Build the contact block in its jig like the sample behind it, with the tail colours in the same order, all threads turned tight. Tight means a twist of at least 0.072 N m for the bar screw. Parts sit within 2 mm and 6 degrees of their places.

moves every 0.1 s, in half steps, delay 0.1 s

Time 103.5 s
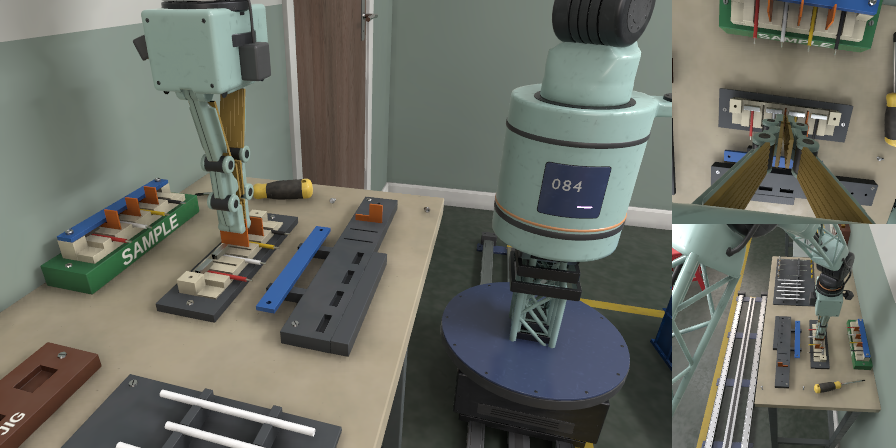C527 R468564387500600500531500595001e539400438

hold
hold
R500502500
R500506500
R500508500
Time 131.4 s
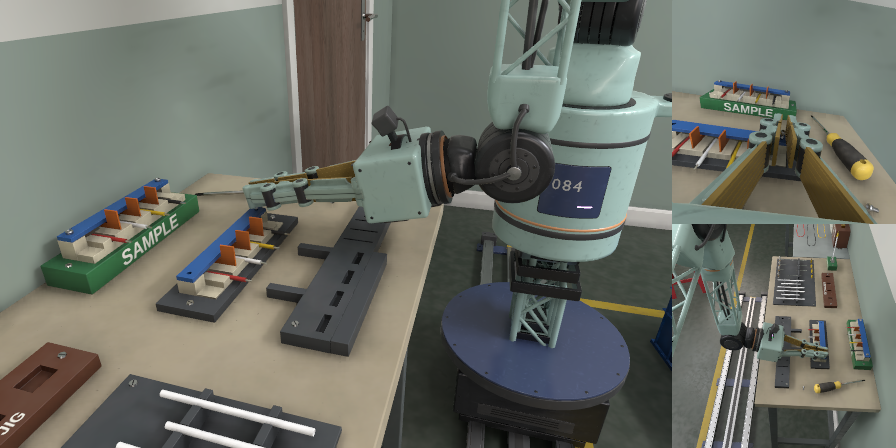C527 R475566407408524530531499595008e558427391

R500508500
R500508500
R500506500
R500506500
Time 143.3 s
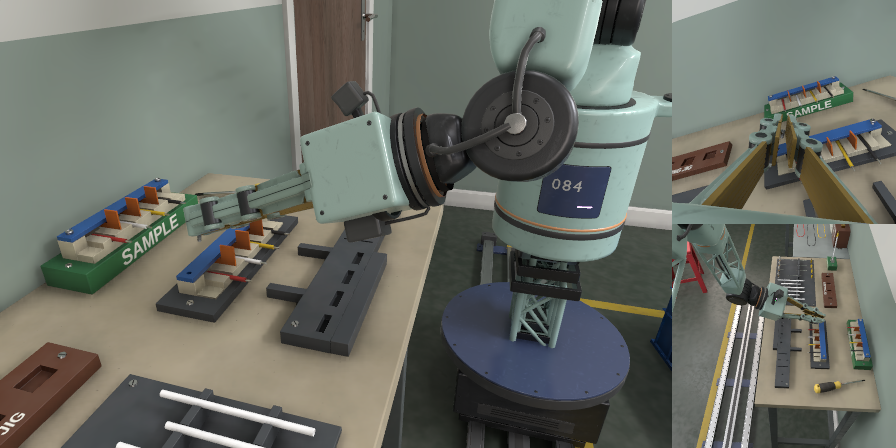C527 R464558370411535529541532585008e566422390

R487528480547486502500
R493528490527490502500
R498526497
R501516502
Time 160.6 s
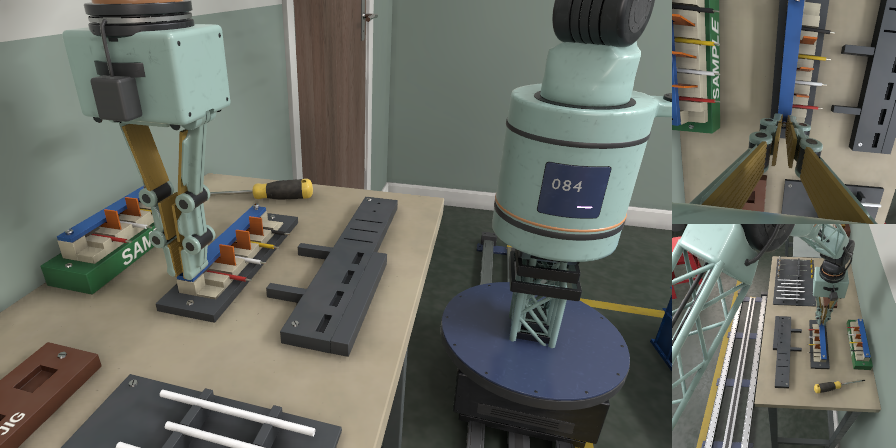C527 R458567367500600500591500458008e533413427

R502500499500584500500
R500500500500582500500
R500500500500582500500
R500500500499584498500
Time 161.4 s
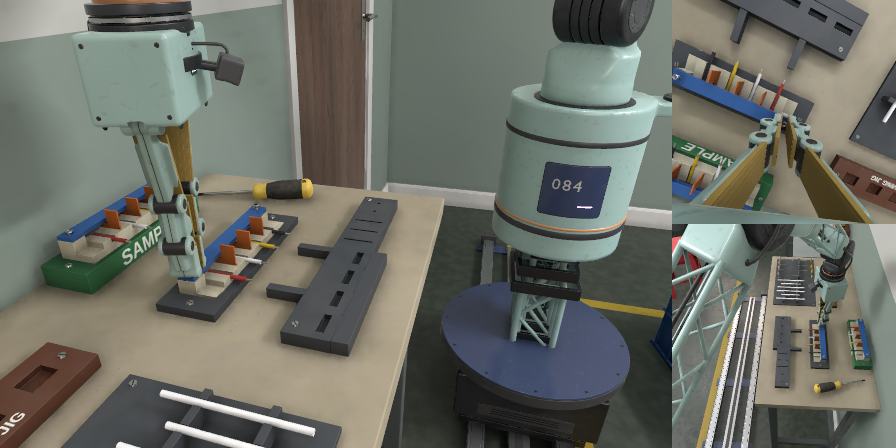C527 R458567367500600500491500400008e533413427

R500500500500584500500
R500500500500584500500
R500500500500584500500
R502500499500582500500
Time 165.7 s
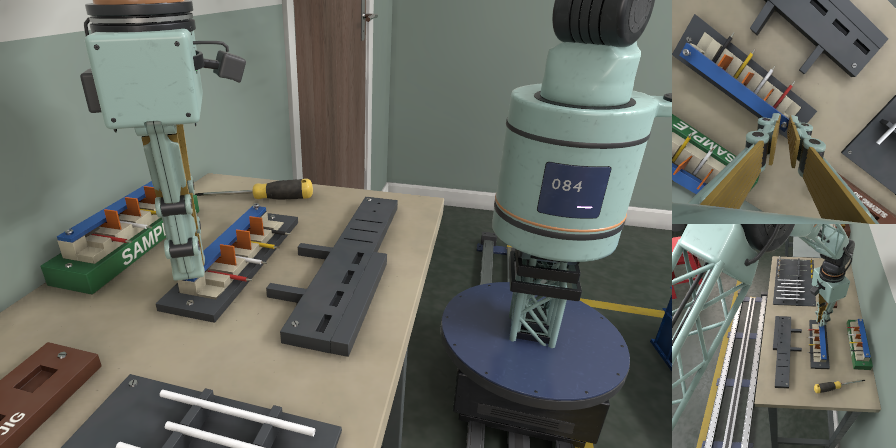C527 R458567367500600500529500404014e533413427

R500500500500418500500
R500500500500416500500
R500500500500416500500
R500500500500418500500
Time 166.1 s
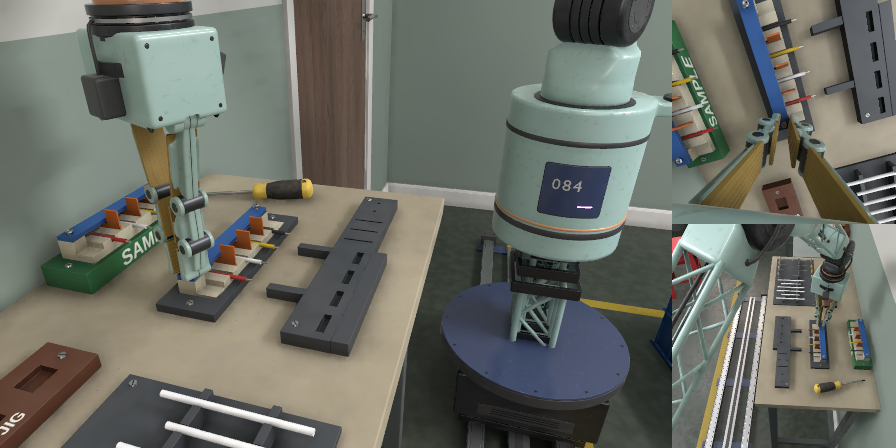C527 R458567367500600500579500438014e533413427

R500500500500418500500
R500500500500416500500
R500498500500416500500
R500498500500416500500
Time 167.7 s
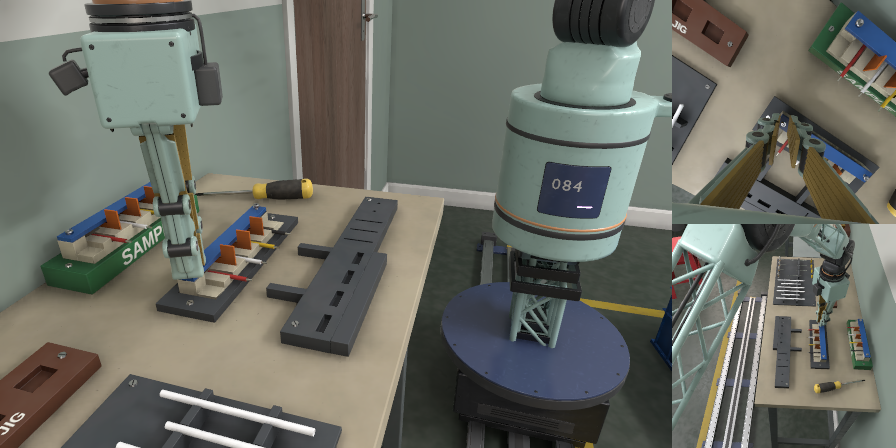C527 R458567367500600500478500597014e533413427

R500500500500468500500
hold
R500500500500500500500
hold
R500500500500504500494
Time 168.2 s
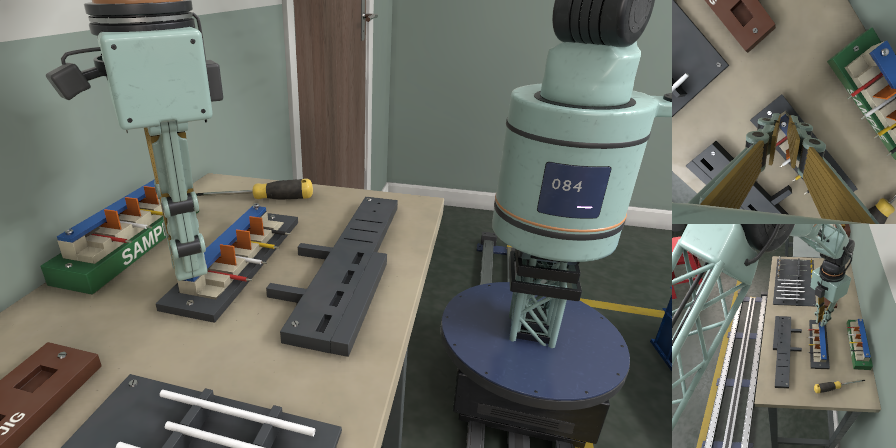C527 R458567367500600500457500590014e533413427

R500500500500508500500
R500500500500528500500
R500500500500558500500
R500500500500578500497
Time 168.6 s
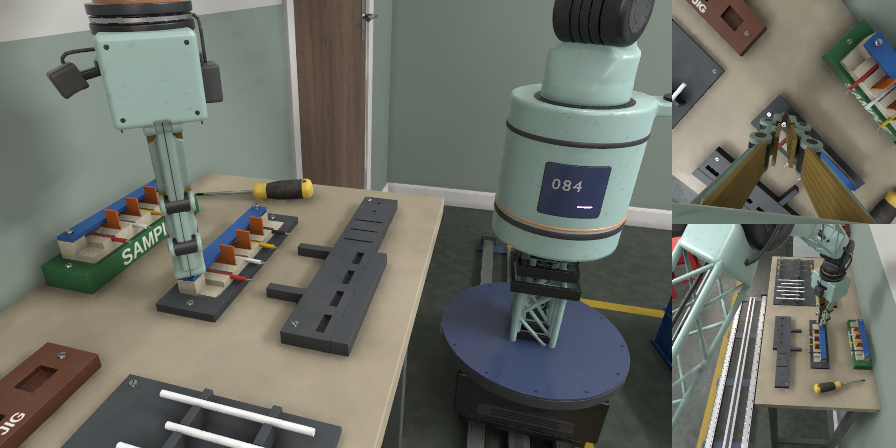C527 R458567367500600500470500596008e533413427

R500500500500584500500
R500500500500582500500
R500500500500582500500
R500500500500584500500
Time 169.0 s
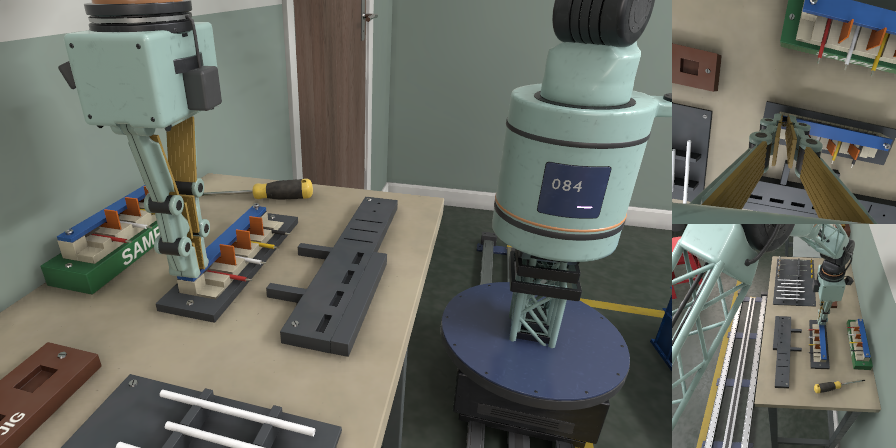C527 R458567367500600500530500595007e533413427

R500500500500584500500
R500500500500584500500
R500500500500584500500
R501500502500584500500
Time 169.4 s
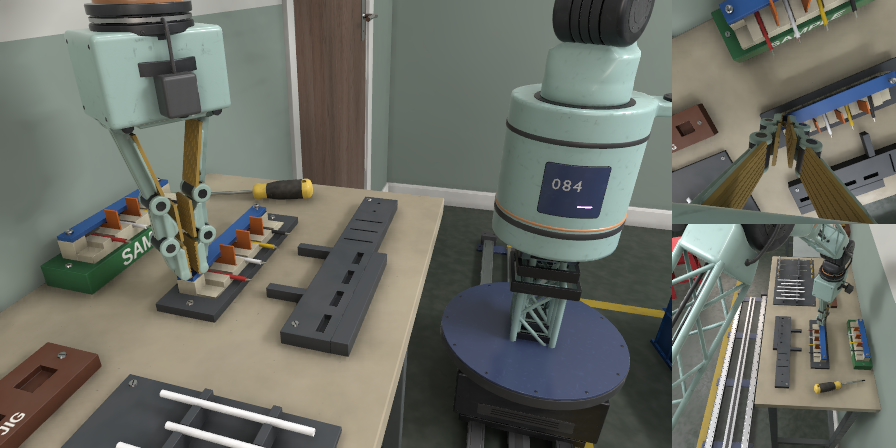C527 R458567367500600500580500560007e533413427

R501500502500582500500
R501500502500582500500
R500500500500584500500
R501500502502584499500
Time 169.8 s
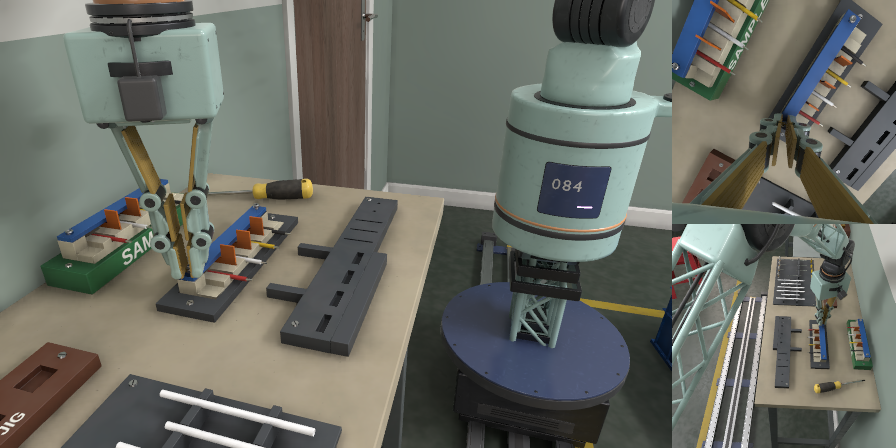C527 R458567367500600500600500503007e533413427

R501500502502582499500
R501500502500582500500
R501500502500584500500
R501500502500584500500
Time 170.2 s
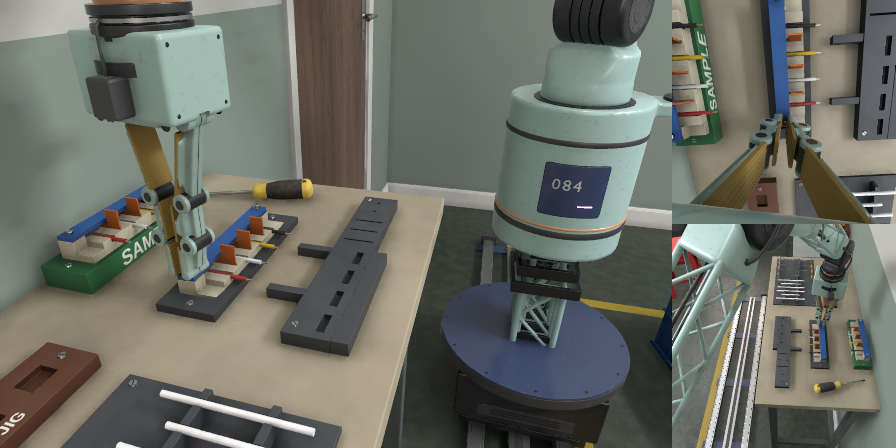C527 R458567367500600500583500445007e533413427

R501500502500584500500
R501500502500584500500
R501500502502584499500
R501500502500582497500
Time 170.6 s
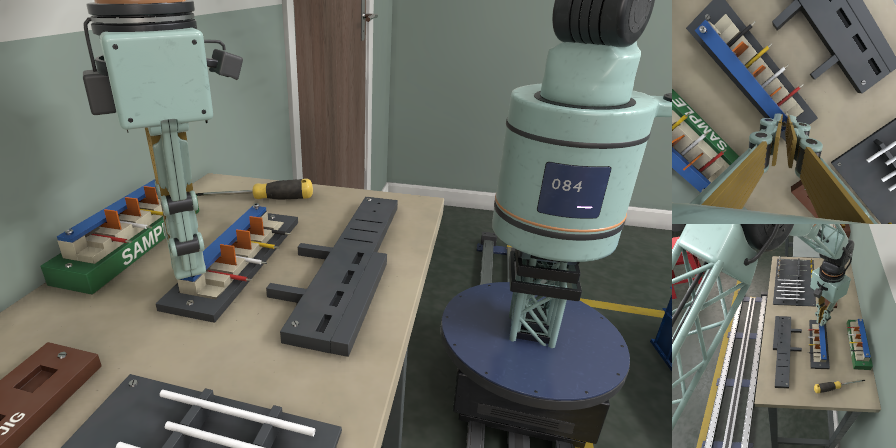C527 R458567367499600500536500407007e533413427

R501500502499582498500
R501500502500584500500
R500500500500584500500
R500500500500582500500
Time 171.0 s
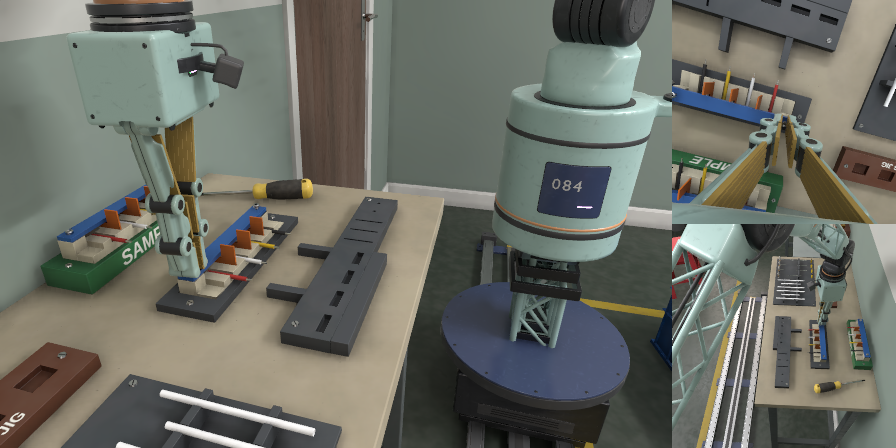C527 R458567367500600500475500403007e533413427

R500500500500582500500
R502500499500584500500
R502500499500584500500
R500500500500584500500
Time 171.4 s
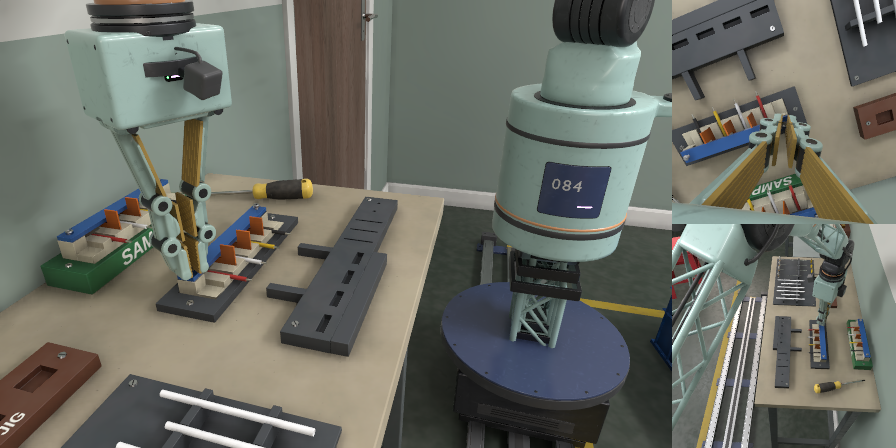C527 R458567367499600500424500435007e533413427

R500500500499584498500
R500500500499582498500
R500500500500582500500
R500500500500584500500
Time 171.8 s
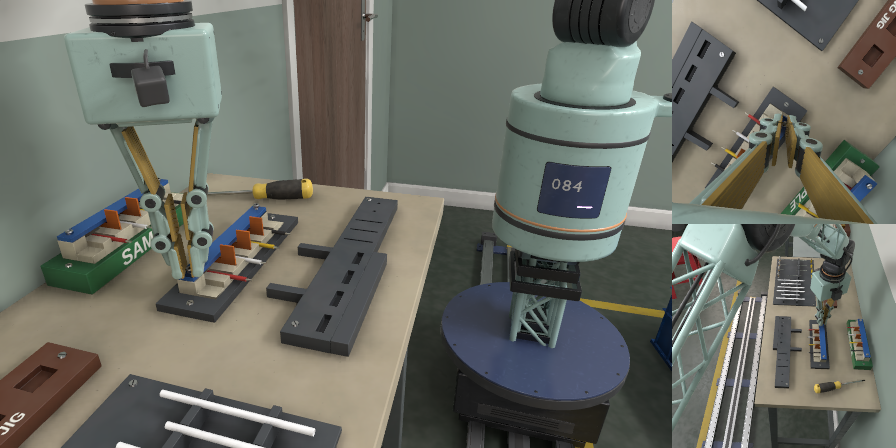C527 R458567367500600500400500491007e533413427

R500500500500584500500
R500500500500584500500
R502500499500578500500
R500500500500548500500
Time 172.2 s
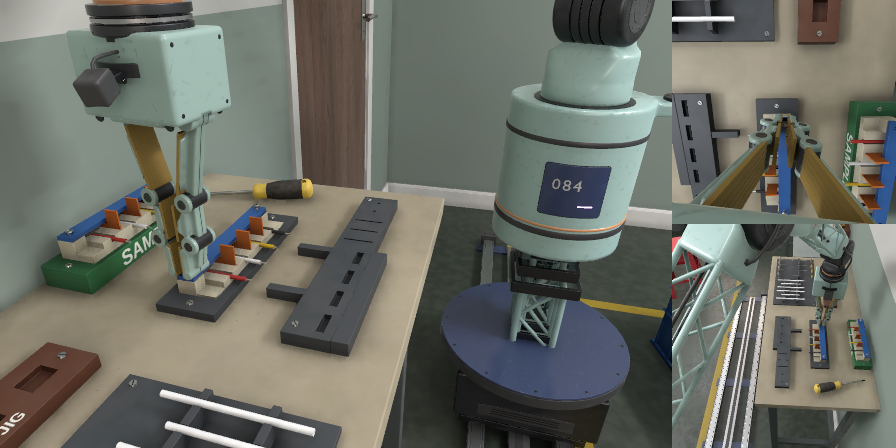C527 R458567367500600500414500550007e533413427

R500500500500518500500
hold
hold
R500500500500492500506
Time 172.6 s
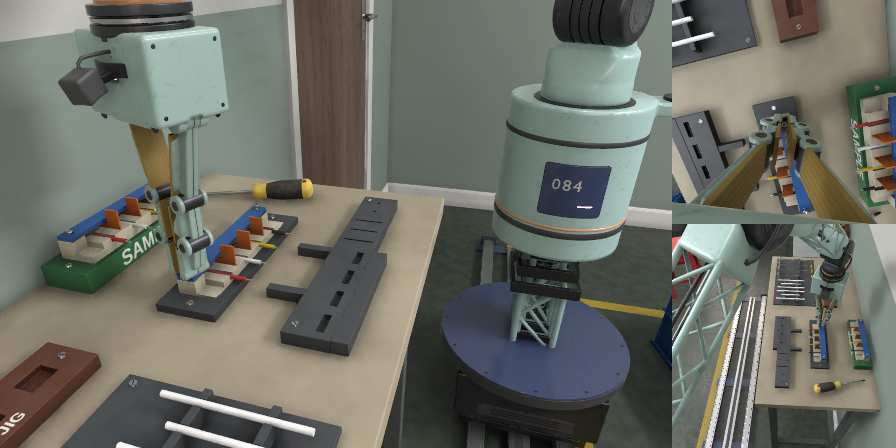C527 R458567367500600500422500563007e533413427

R500500500500482500500
R500500500500458500500
R500500500500432500500
R500502500500418500500
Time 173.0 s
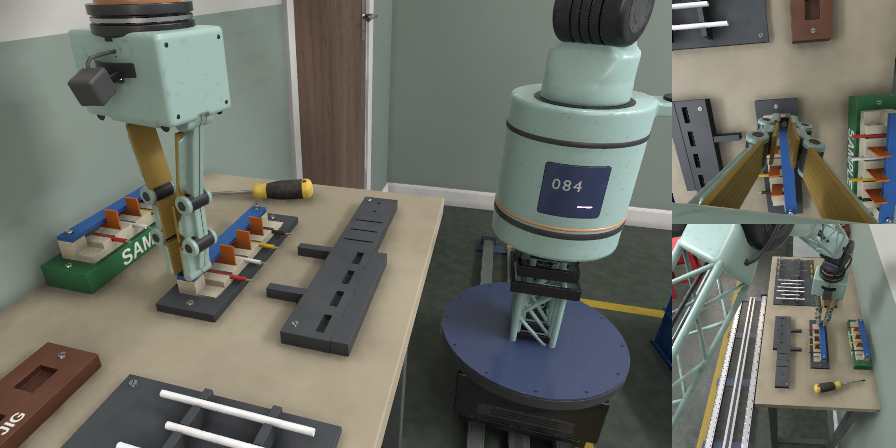C527 R458567367500600500410500544014e533413427

R500500500500416500500
R500500500500416500500
R500500500500416500500
R500500500500416500500
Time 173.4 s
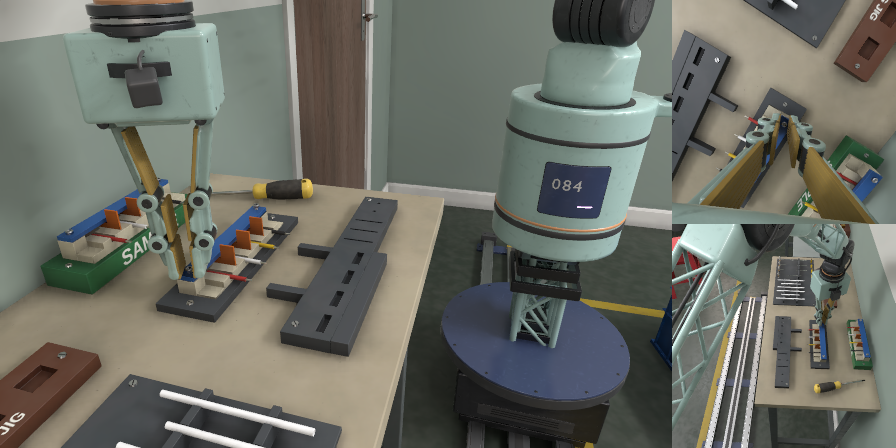C527 R458567367500600500401500484014e533413427

R500500500500416500500
R500500500500416500500
R500500500500416500500
R500500500500416500500
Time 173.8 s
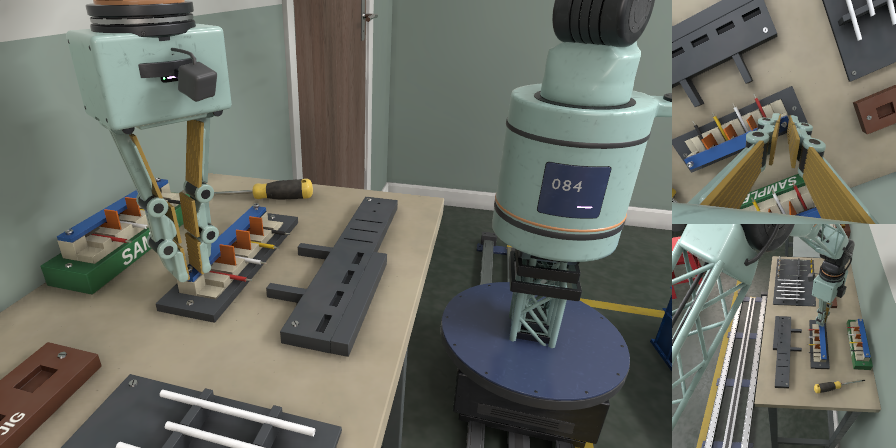C527 R458567367500600500429500429014e533413427

R500500500500418500500
R500500500500418500500
R500500500500416500500
R500500500500416500500
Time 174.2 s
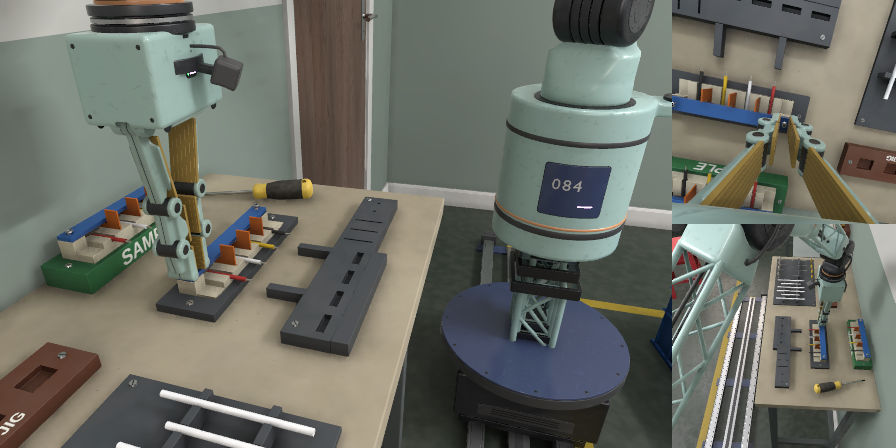C527 R458567367500600500483500401014e533413427

R500500500500418500500
R500500500500418500500
R500498500500416500500
R500500500500416500500
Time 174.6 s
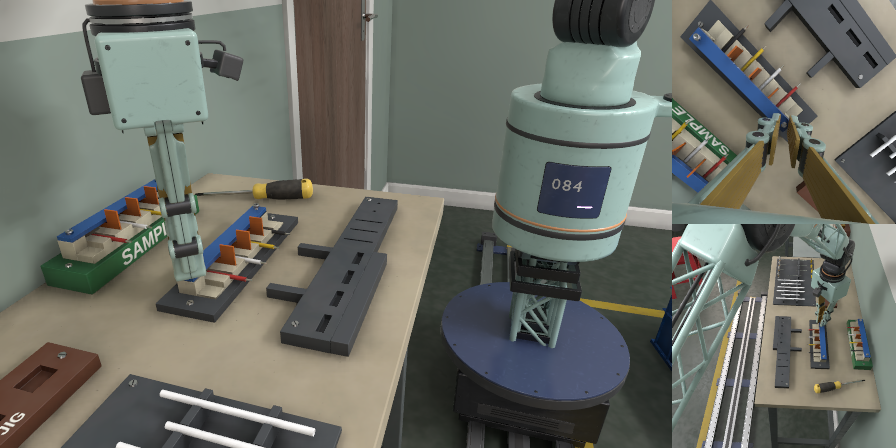C527 R458567367500600500543500410014e533413427

R500500500500416500500
R500500500500416500500
R500500500501418502500
R500500500501418502500
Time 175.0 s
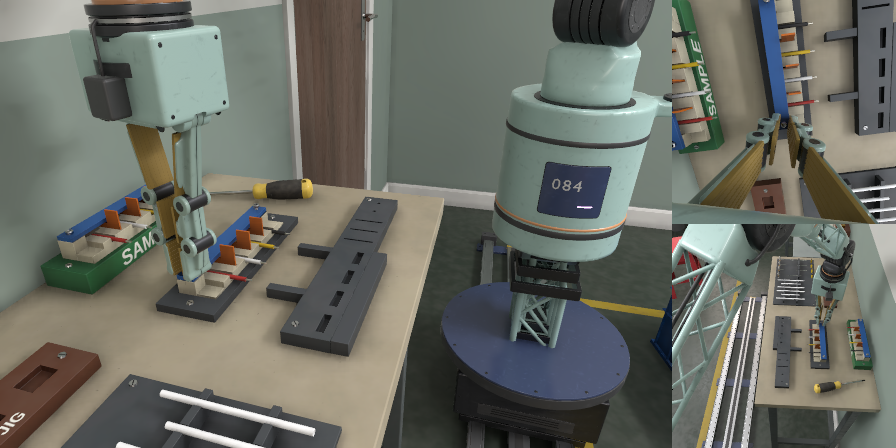C527 R458567367500600500588500452014e533413427

R500500500500416500500
R500500500500416500500
R500500500500416500500
R500500500500418500500
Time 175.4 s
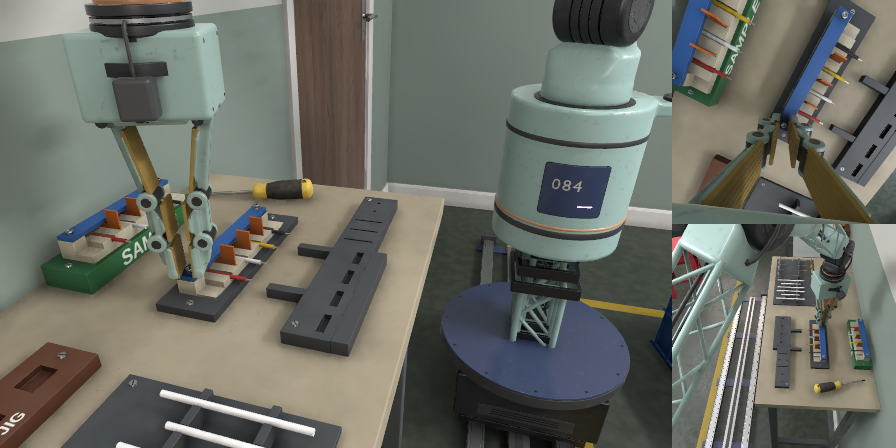C527 R458567367500600500599500511014e533413427

R500500500500418500500
R500500500500416500500
R500500500500416500500
R500500500500416500500
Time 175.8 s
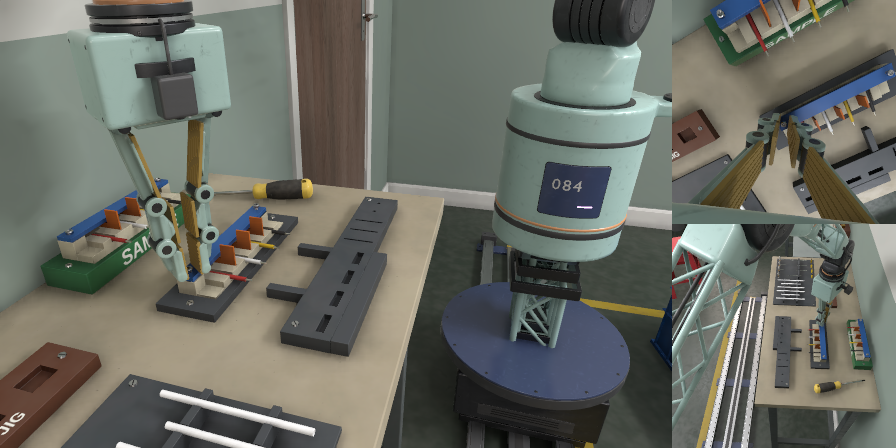C527 R458567367500600500575500567014e533413427

R500500500500416500500
R500500500500418500500
R500500500500418500500
R500500500500416500500
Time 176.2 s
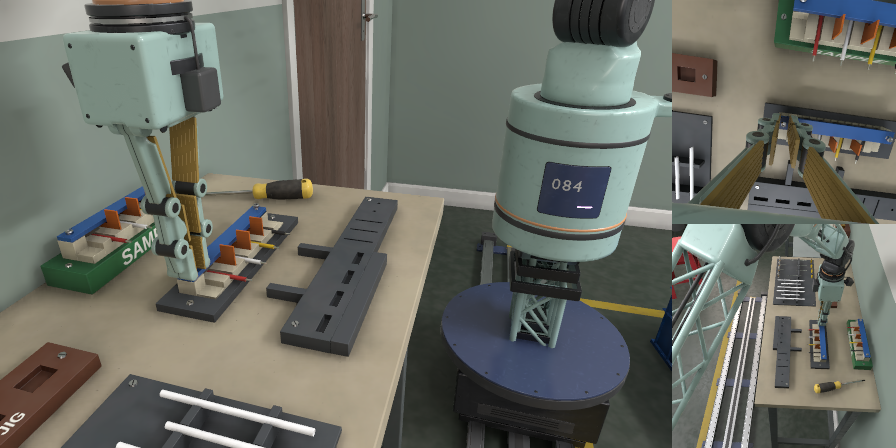C527 R458567367500600500523500597014e533413427

R500500500500416500500
R500500500500416500500
R500500500500436500500
R500500500500468500500
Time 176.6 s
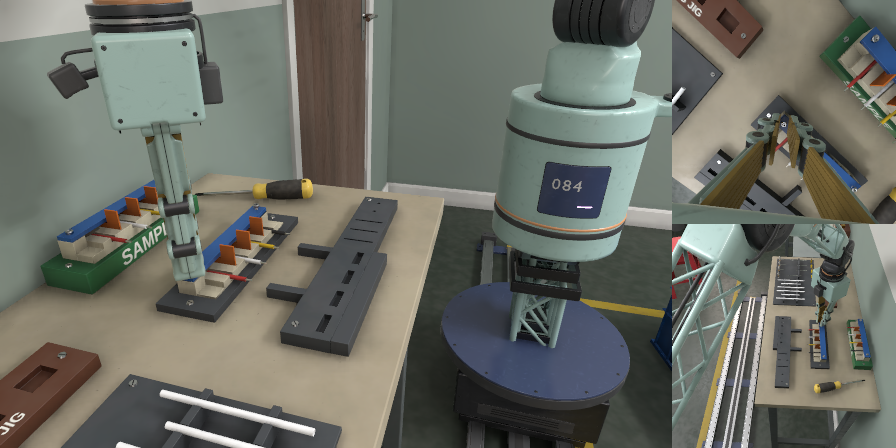C527 R458567367500600500463500593014e533413427

hold
hold
R500500500500506500494
R500500500500516500500
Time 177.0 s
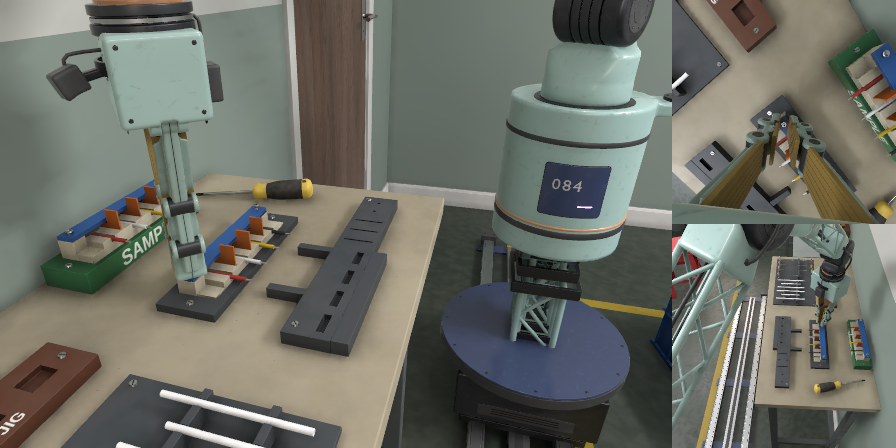C527 R458567367500600500456500590014e533413427

R500500500500544500500
R500500500500570500500
R500500500500582500500
R500500500500584500500
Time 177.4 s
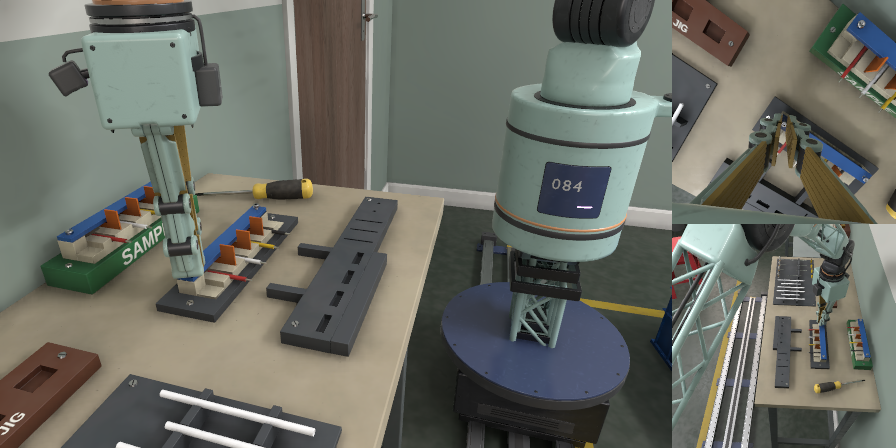C527 R458567367500600500491500600008e533413427

R500500500500584500497
R500500500500584500500
R500500500500582500500
R500500500500582500500
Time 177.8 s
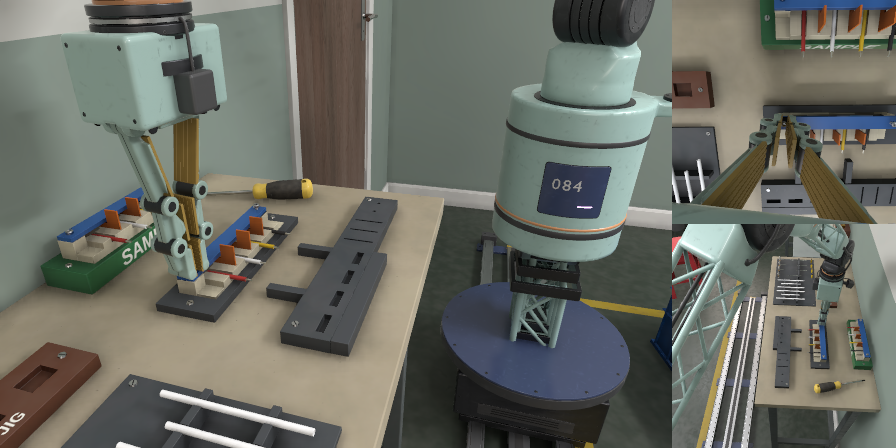C527 R458567367500600500551500586007e533413427

R500500500500584500500
R501500502500584500500
R501500502500582500500
R501500502500582500500
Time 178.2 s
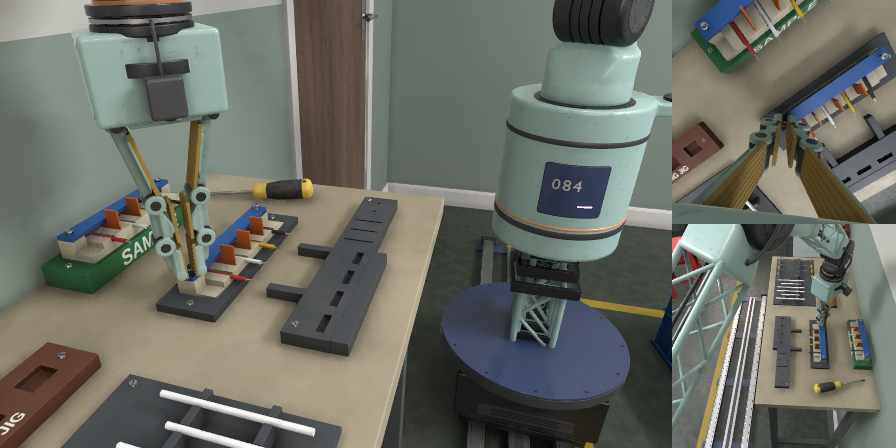C527 R458567367500600500591500541007e533413427

R500500500500584500500
R500500500500584500500
R501500502500584500500
R501500502500584500500
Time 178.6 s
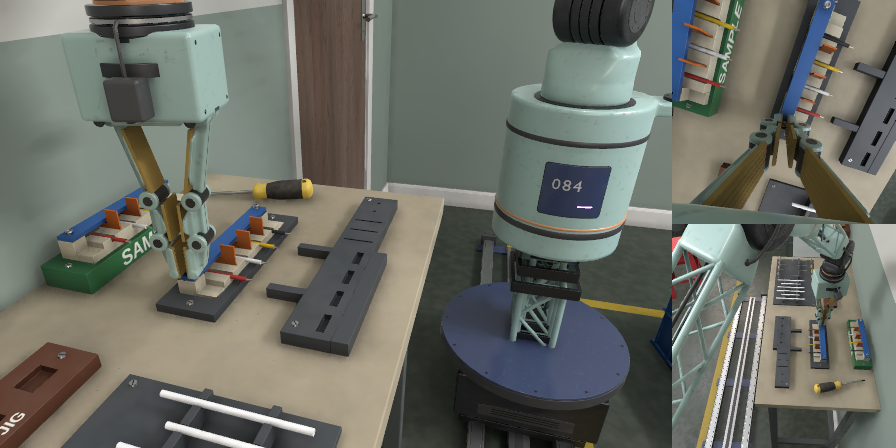C527 R458567367500600500598500481007e533413427

R501500502500584500500
R501500502500582500500
R501500502500582500500
R501500502502584499500
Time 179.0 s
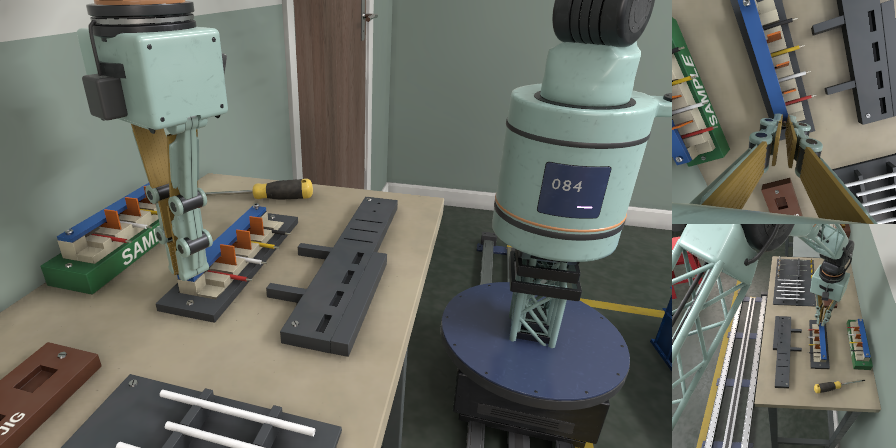C527 R458567367499600500569500428007e533413427

R500500500500584497500
R500500500499582498500
R501500502500582500500
R501500502500584500500
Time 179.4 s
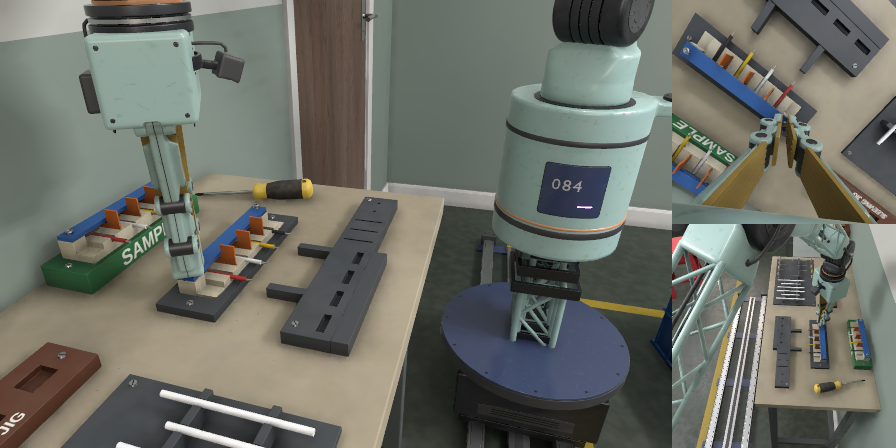C527 R458567367500600500515500401007e533413427

R500500500500584500500
R500500500500584500500
R502500499500582500500
R500500500500582500500
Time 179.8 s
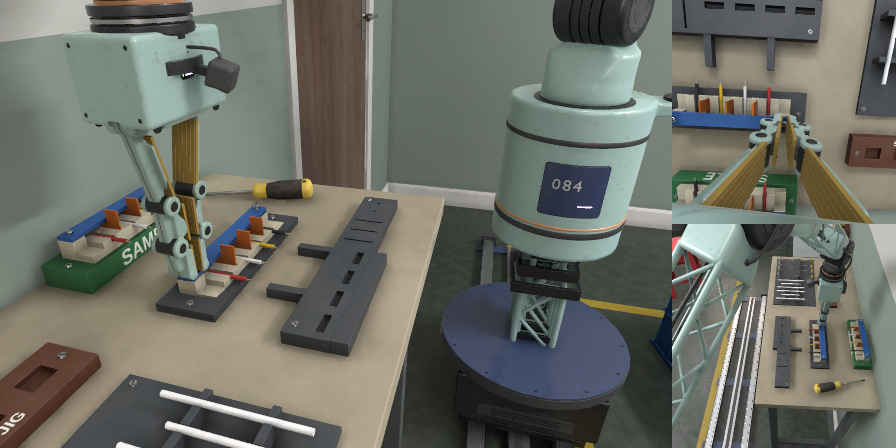C527 R458567367500600500454500411007e533413427

R500500500500584500500
R500500500500584500500
R500500500500584500500
R500500500500584500500
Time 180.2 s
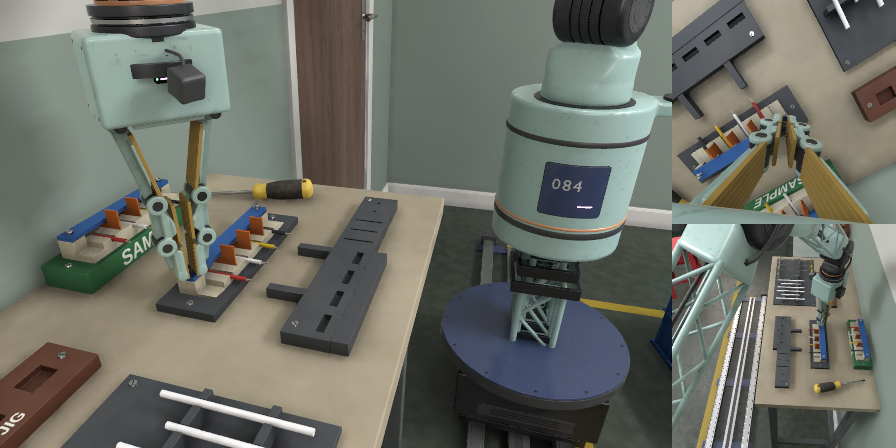C527 R458567367500600500411500454007e533413427

R500500500500582500500
R500500500500582500500
R500500500500584500500
R500500500500584500500
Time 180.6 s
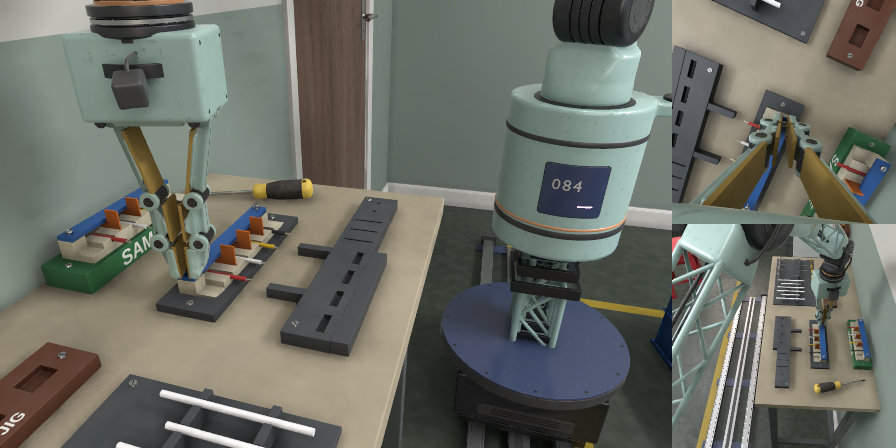C527 R458567367500600500401500513007e533413427

R500500500500582500500
R500500500500564500500
R500500500500532500500
hold
